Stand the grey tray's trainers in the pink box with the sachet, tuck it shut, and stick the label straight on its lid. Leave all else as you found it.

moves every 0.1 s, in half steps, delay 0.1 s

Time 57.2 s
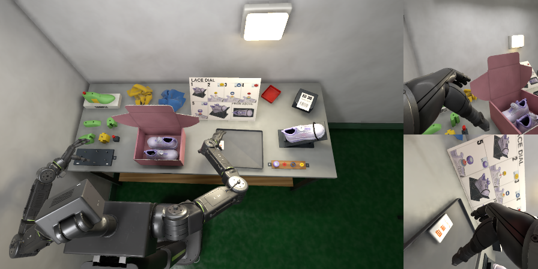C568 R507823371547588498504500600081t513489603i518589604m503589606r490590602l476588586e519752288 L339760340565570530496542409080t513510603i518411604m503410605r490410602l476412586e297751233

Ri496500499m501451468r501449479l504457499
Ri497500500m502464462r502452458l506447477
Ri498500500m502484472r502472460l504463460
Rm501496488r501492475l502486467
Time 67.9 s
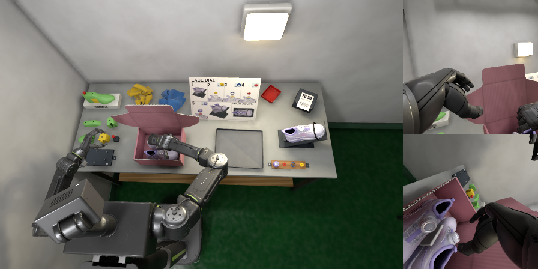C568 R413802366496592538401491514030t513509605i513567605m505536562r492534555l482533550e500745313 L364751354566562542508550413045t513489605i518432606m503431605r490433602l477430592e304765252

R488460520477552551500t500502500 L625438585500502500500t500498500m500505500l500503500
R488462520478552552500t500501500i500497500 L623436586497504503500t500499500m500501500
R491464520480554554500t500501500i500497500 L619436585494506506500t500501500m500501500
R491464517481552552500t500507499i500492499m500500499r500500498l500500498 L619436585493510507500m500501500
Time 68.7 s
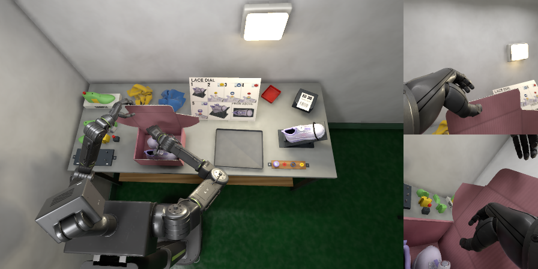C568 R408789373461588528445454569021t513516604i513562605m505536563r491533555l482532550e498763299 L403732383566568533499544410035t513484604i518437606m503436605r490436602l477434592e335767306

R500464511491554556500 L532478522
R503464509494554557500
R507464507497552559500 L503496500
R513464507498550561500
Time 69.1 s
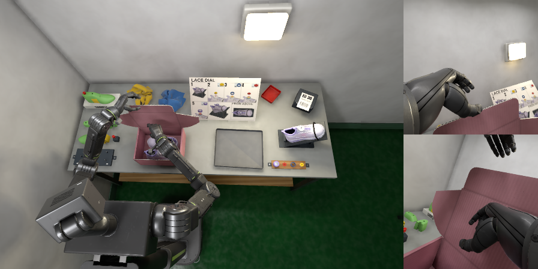C568 R407783375444574537484447583023t513515604i513564605m505536563r492533555l482533550e487776286 L409729387565570530497542409035t513484604i518437606m503436605r490436602l477434592e341761314

R517464506501546564500
R523466506502544565500
R525466503503540567500
R525468500502534562500e404510442
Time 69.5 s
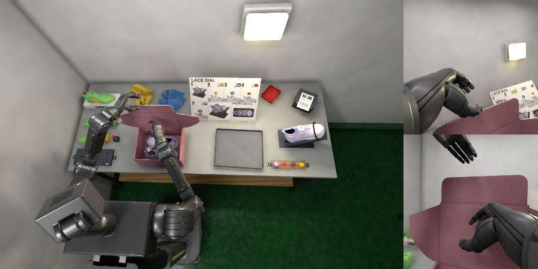C568 R410776377432552553525449582023t513515604i513564605m505536563r492533555l482533550e469785272 L409729388565570530497542409035t513484604i518437606m503436605r490436602l477434592e341761314

R521472499504526552500e430504460
R514480500504518538500e454500478
hold
hold
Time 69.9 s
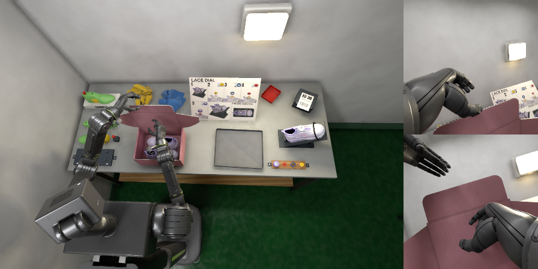C568 R413771378429531563550459576023t513515604i513564605m505536563r492533555l482533550e456787264 L408729387565570530497542409035t513484604i518437606m503436605r490436602l477434592e341761314

hold
hold
R501498496
hold
hold
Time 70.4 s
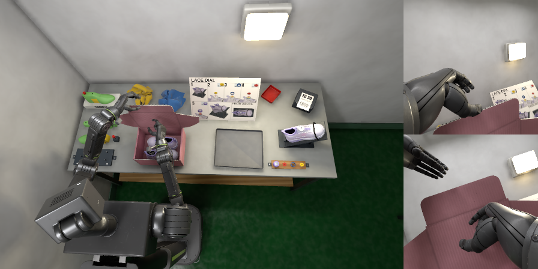C568 R413771378429529564552460576023t513515604i513564605m505536563r492533555l482533550e455787263 L408729388565570530497542410035t513484604i518437606m503436605r490436602l477434592e341761314

hold
L500498497
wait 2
R500498506 L511510500
R500498511 L523522503
R498498516e504498521 L540540509
R500498517e507498524 L551552512500502500500
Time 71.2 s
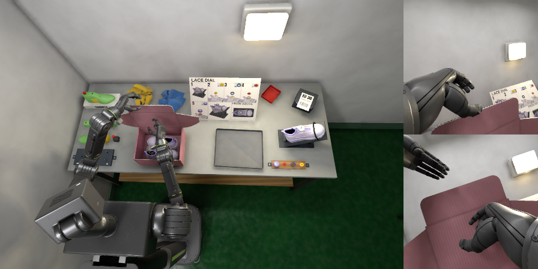C568 R413771379429529564551460576023t513515604i513564605m505536563r492533555l482533550e455786264 L410730388565570530497542409035t513484604i518437606m503436605r490436602l477434592e342762314

R500498517e508498523 L545560509
R500496517e507496524 L535560505e510518485
R500496517e507496524 L518550502e499514484
R498498516500502500500e505496523 L509538497e495512486
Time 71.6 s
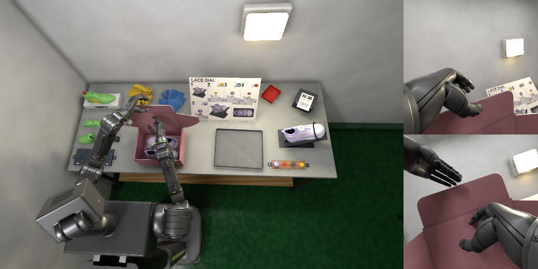C568 R413770382429529564551460576023t513515604i513564605m505536563r492533555l482533550e456786268 L417739390565570530496542409035t513484604i518437606m503436605r490436602l477434592e346765312

Re505498517 L502524490
L500512483
L499502476
R501498499 L499498467
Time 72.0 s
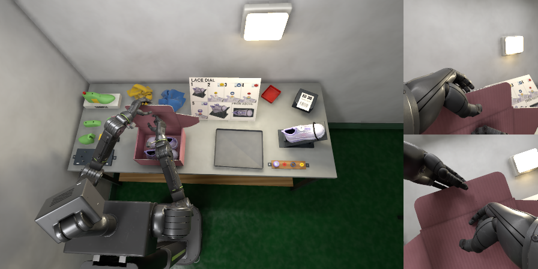C568 R413770384429529564552460575023t513515604i513564605m505536563r492533555l482533550e457786270 L418745389565569530496542410035t513484604i518437606m503436605r490436602l477434592e345767310

L499502459
L499506450
L499516445
L498522443
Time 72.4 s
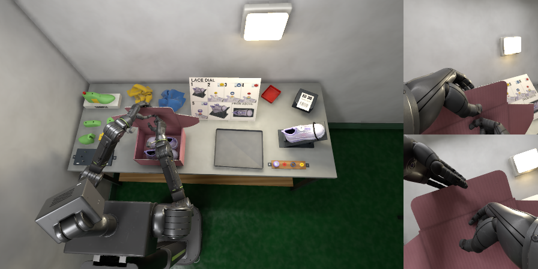C568 R413770384429529565552460575022t513515604i513562605m505536563r492533555l482533550e457786270 L417745383565569530496543410037t513484604i518434606m503436605r490436602l477434592e344770306

R500508500i499504501 L499532448i500504499
R499518501i499506501 L501538455m500503500
R499530501i499507501e506500500 L499544462i500505499
R500536503i499508501e508500500 L499548467r500503500
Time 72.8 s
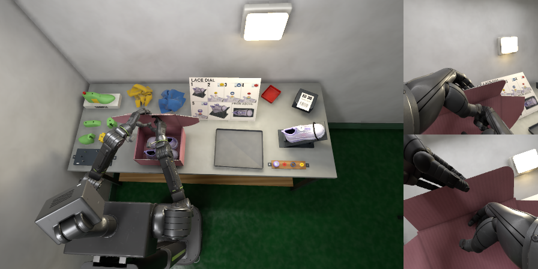C568 R413771384429529565552459575021t513515604i513559605m505536563r492533555l482533550e456786270 L417749375565569530496543410037t513484604i518435605m503434605r490434602l477434592e343774300

R500540503i499508501e508500500 L500550475m500504499
R501540501i499508500e504500499 L500550480i500499500r499504500l499501500
R500538500i499506500 L500548486r499505499
R500534500 L500546492i500498501m499500500l499501500
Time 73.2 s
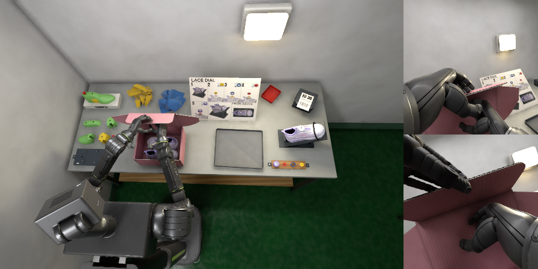C568 R413777384429529565552459575023t513515604i513564606m505536563r492533555l482533550e457786269 L417756370565569530496543410034t513485604i518438605m504437605r490433602l478434592e341777293

R499528499 L501540496m500498500r499506499
R500524500i499503500 L501534499
R500514500 L501526501r499507500
R501508499i499502500 L500518503
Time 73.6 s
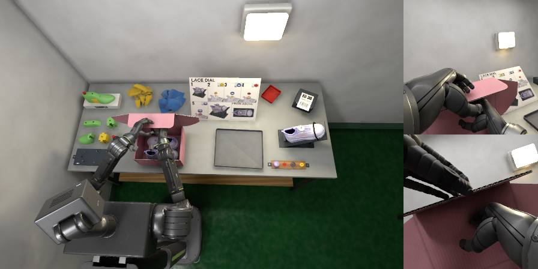C568 R413782384429529565552459575024t513515604i513566605m505536563r492533555l482533550e456786268 L417762369566569530496543410035t513485604i518436606m503437605r490434602l477435592e340779289

R509504489 L491500511
R519500476 L481480521r499506499
R537498464497498500500i500499500 L466456536
R557494455493498499500i501497500 L454438545
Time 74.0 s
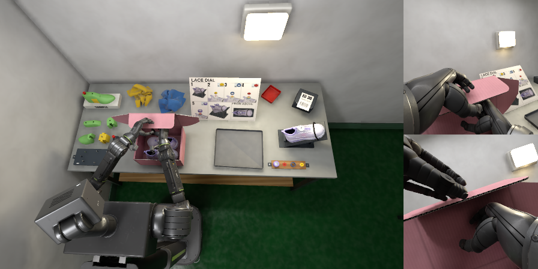C568 R414784383429529565552460575025t513515604i512567605m505536563r492533555l482533550e457786267 L416763371566569530496543410035t513485604i518436606m504436605r490439602l477435592e339778290

R587486463486496497500 L446428553r500501500
R613480476476492495500 L437430553499500496500r500499500
R630476487470490495500i500499500 L417450553496502487500r500498500
R639474493468488495500 L392474550490502479500r500497501
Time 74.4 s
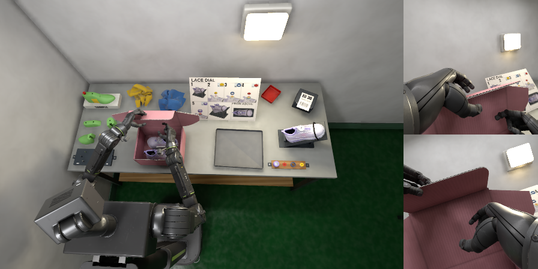C568 R427782377429534561550464579023t513515604i513564605m505536563r492533555l482533550e475786264 L407753379566569529496542409035t513485604i518436606m504436605r489440601l477435592e334772298

R642472493466488494500 L368498542486502472500r500497501
R643472495466486494500e693362535 L351516534482502467500
R644472496468484495500e679334532 L346532522478498469500
R646472497470484495500e655316527 L349542511475494474500
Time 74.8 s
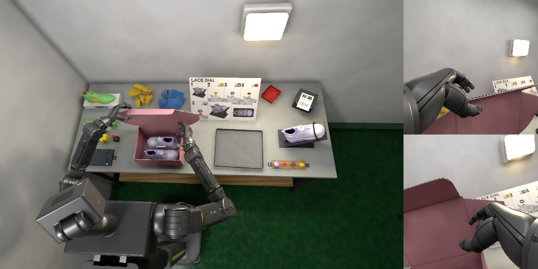C568 R450779376426547548543479588023t513515604i513564605m505536563r492533555l482533550e508771269 L388751387575562523500536407035t513485604i518436606m504436605r489437602l477435592e320766297

R634474497473486495500e620320523 L370544499475492483500
R620478497479488496500e586334519 L391544489477490491500
R609480497483490497500 L407546482479488496500
R600482497486492497500 L406552475476486498500
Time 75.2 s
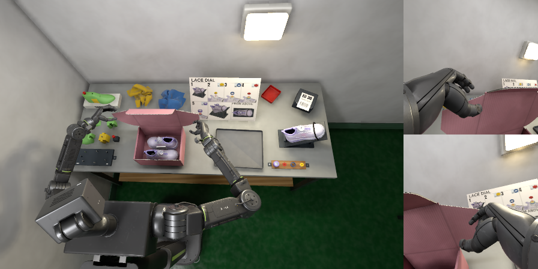C568 R471775375423555533534492594023t513515604i513564605m505536563r492533555l482533550e530742273 L366758388582555518507522403035t513485604i518436606m504436605r489437602l477435592e309762289

R592484497486496497500 L399560468472482500500
R567486497490496498500 L400562464473480501500
L413556465477482503500
L438540474483486503500
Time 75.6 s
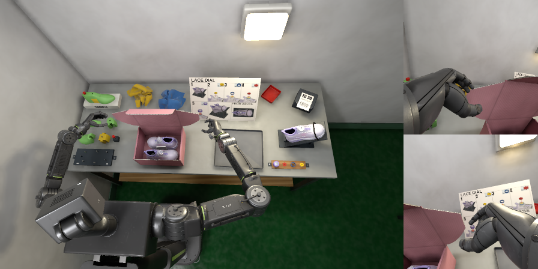C568 R486773375423559525531499595023t513515604i513564605m505536563r492533555l482533550e536726273 L350767383580557518516507402035t513485604i518436606m504436605r489437602l477435592e302760281

hold
hold
L497502497
hold
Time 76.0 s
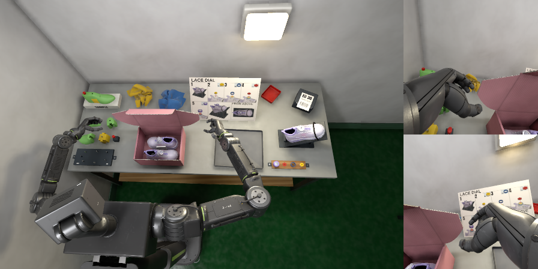C568 R487773374423559524530500596023t513515604i513564605m505536563r492533555l482533550e536726273 L342772381579559518522500403035t513485604i518436606m504436605r489437602l477435592e300758276

R500498497
hold
hold
hold
Re497512500
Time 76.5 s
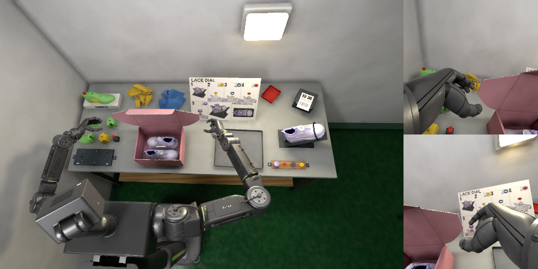C568 R487773374423559524530500596023t513515604i513564605m505536563r492533555l482533550e536726273 L342773380579559518522500403035t513485604i518436606m504436605r489437602l477435592e300758276

Re496524496
Re494534491 Le497494503
Re492540489
Re490542487
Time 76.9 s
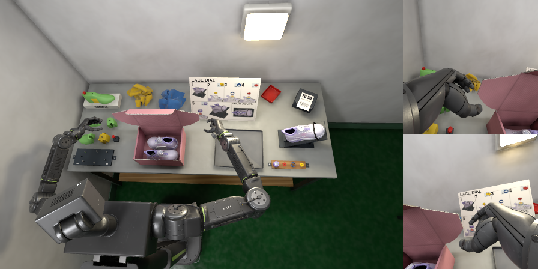C568 R487773375423559524529500596023t513515604i513564605m505536563r492533555l482533550e535729272 L342773380579559518522500403035t513485604i518436606m504436605r489437602l477435592e299758276

Re487548487
Re486546491
hold
hold
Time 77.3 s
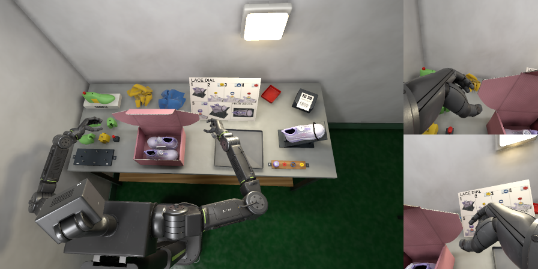C568 R487773375423559524529500596023t513515604i513564605m505536563r492533555l482533550e534736270 L342773380579559518522500403035t513485604i518436606m504436605r489437602l477435592e299757276

hold
hold
hold
R496500513 L503500511
R495500530 L507502530
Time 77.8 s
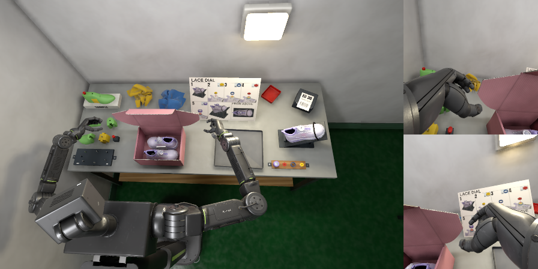C568 R487773375423559524530500596023t513515604i513564605m505536563r492533555l482533550e533738270 L342773381579559518522500403035t513485604i518436606m504436605r489437602l477435592e299757276

R491502554 L511504554
R488506571 L513504571
R481508572 L522506571500500500500
R472508561501500501500 L528508560
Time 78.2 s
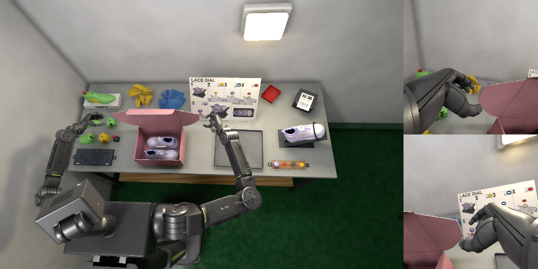C568 R486774384422559524529500596023t513515604i513564605m505536563r492533555l482533550e529743276 L344773390579559518522500402035t513485604i518436606m504436605r489437602l477435592e303759284

R464508541 L536510540
R456510524 L544510522
R452512514 L549512510
R452512511t500502500i500497500 L548512506t500498500i500504499m500502500r501503500l500503500
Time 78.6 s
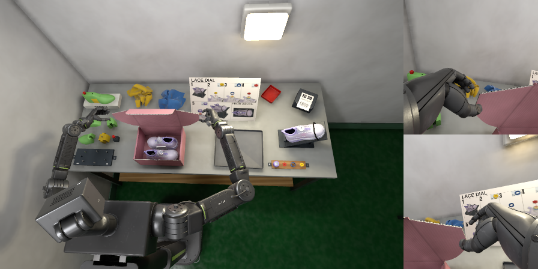C568 R480775391422558524529500596023t513515604i513564605m505536563r492533555l482533550e523748284 L350775397579559518522500402035t513485604i518436606m504436605r489437602l477435592e309760292

R459510509500502500500t500508500i500491500 L541512505t500492500i500509499m500507500r501509500l500509500
R467508507t500511500i500488500 L531508503t500489500i500513500m500511501r500513500l500512500
R480504503t500511500i501488500 L520504500t500489500i500511500m500511500r500511500l500512500
Rt500510500i501494500 L510500499t500499500i500501500m500501500r500504500l500504500
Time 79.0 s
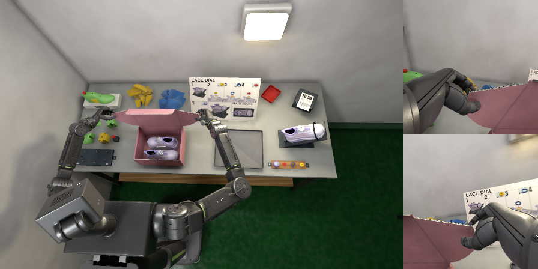C568 R473777393422558524530500595011t513522604i513555606m505536563r492533555l482533550e520750287 L356777398579559518522500402019t513477604i518446605m504444605r489446603l477444592e312762294

Rt500502500i501496500 Lt500494499i500502499m500501499r500503500l500503500
Rt500503500i500498500 Lt499498500i500502500m500504500
Ri500496499m500500499 Lt500497500m500504500
Rt501507498i501492497m500500498r500501499l500500499 Lt500498500m500504500
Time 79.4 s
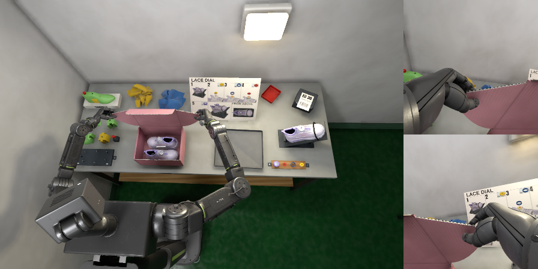C568 R473778393422558524530500595002t513528604i514549606m505536563r492533555l482533550e520751287 L357777398579559518522500402010t513472604i518450605m504448605r489450603l477448592e313762294

Rt500501500i500499500m500501500r499500500l501500500 Lt500497500m500500499
Rt500504499i500496499m500500499r500500499l500500499 Lt501492498i500503499m500501500r500504499l500504500
Rt500506498i501493498m500500498r500500498l500500498 Lt501489496i499505498m500502499l500505500
Rt501510497i502489496l500500498 Li499505498r500504500
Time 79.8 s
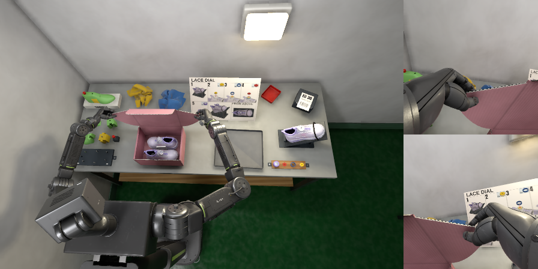C568 R473778393422558524530500595000t513531604i514546605m505537562r492534555l482533549e520751287 L357778398579559518522500402004t513468604i518452605m504450605r489452603l476451592e313763294

Rm500500497r500500498l501500498 Lt501492497r501503499
R499498496m500500497r500500498l501501498 L499498496i500503499m500501500
R497498491500502500500r500500498 L499498493500498497500r501505498
R497498480501506501500m500500497r500500498l500500498 L499498482500494497500r500503499
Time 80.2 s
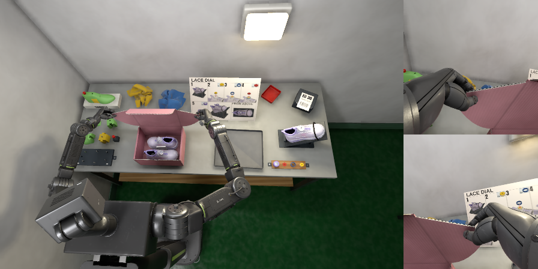C568 R473778393422558524530500595000t513533603i514544604m505537558r492534552l483533547e520751287 L357778398579559518522500402001t513466603i517454604m504452604r490452603l477454592e313763294

R496498467501512504500r500500498l500500498 L500498469501488496500
R489498452503518506500 L505498451503482494500
R482496436503524509500m500500498r500500498l500500498 L511498434503476492500
R471496425504528510500 L521496424503472489500
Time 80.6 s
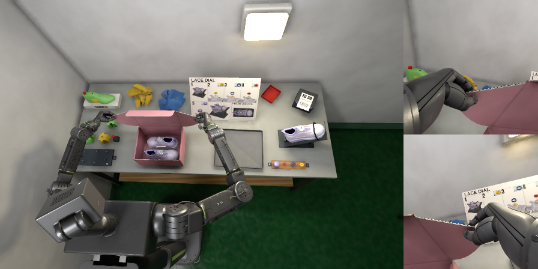C568 R472778388423556531537500593000t513533603i514544604m505537556r492534550l482534545e522751283 L357777393578557524529500404000t513466603i517455604m504452604r489452603l477454592e311764289

R460496422506532511500 L532496418503468489500r501504498
R450498423507534510500i502490496m500501498r500501499l500501499 L542498420506466489500m500501499
R444498429507536510500 L550500423506466489500i500505498
R440500436507536510500 L557502430506464489500i500506498r500501500
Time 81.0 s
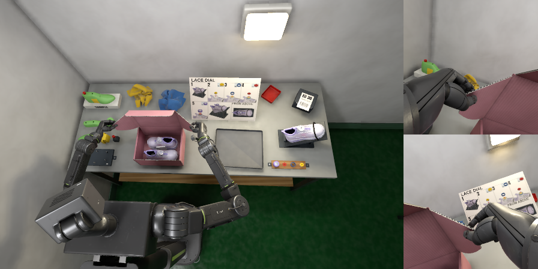C568 R466777376427552545553500585000t513533604i514544605m506537553r492534548l482534543e518762270 L362777381576552540546500411000t512465602i517453605m504452604r490454602l477454592e315773275

R434502444508536511500 L563502438506464489500m500501500r500499501
R431502453510536510500r499501499l500501500 L566504447507464490500t501495498r500499500e639554431
R428502461508534509500 L568506456507466490500r500501500e632538441
R430504468508532509500 L567508463507470490500e615524449
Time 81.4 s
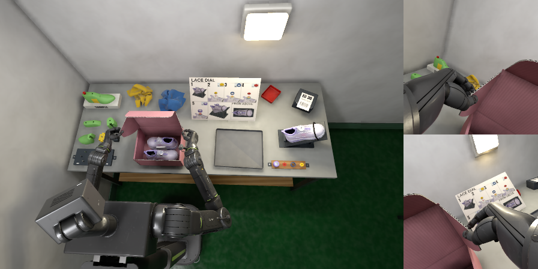C568 R456778368435545561569500572000t514532604i515545605m506538553r492535547l482535543e500778258 L372777371569546556563500422001t514466603i518452605m504453604r490454602l477454592e335784262

R434508472507528507500e379538462 L561510468509474492500i500506498r499500500e595512454
R444514474507520507500e417522467 L553514468507480493500t499493498r500501500e567506457
R455520471506512506500e452510466 L543522467506488494500e533500459
R466530466506504506500e469502457 L532530464506496494500e505496459
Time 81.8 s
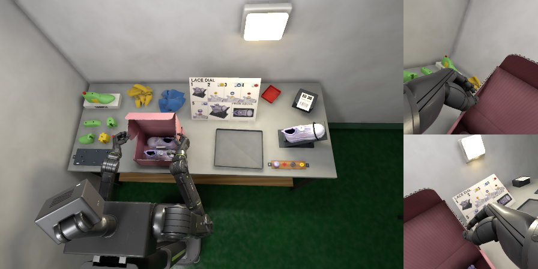C568 R447779364444540573579500561000t515531604i515547605m506538553r491535547l482535543e480785251 L381779366561540568574500433004t515468603i518449606m503452604r490455602l477454592e351787253

R476538462506500506500e485498450 L520538461506500494500e485492456
R482546459507498504500e499492448 L513548459506502494500e476490453
R486554457508498506500e502490445 L509556458506504494500e476490453
R491562459507496507500e501490446 L505562459504504493500e481488452
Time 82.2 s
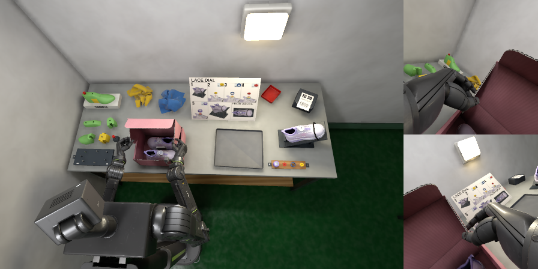C568 R444785358446536576581499558002t514529605i515548606m506538553r491535547l482535543e475785243 L383784360560535571576501435007t514470604i519448606m503452604r490456602l477454592e352786245

R495566463507496507500e499490450 L502566462504504493500e488488456
R499566467506496506500e499490459 L498566469504504493500e498490460
R503564472504496504500e499490467 L495564474506504494500e512490466
R504558479503496506500e499492476 L493558482504504496500
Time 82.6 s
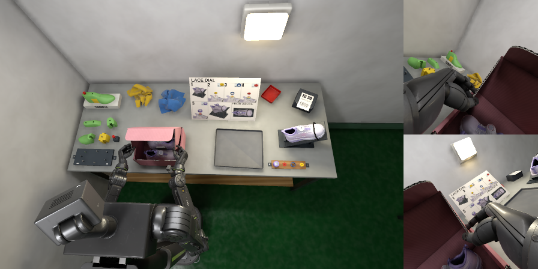C568 R444794351444530577581499559002t513529605i515548606m506538553r491535547l482535543e474784235 L382794354562530572576501435008t513470604i519448606m503451605r490456602l477454592e351784237

R507550485501494504500 L493548484501504496500
R504536490 L496536490t502490497i498511497
Rt503513496r500501500 L499522496499504499500
hold
